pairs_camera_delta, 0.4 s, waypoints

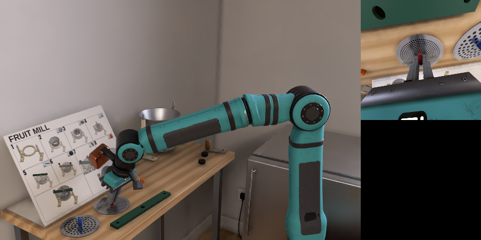R -228 264 1313, -33 82 47, -51 26 -82, 11. Camera 689, 1 -95 -31

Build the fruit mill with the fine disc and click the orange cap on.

position x=+11 y=-76 z=+7 rotation rx=+0.2 ry=-0.3 rz=+0.2 grip=-11
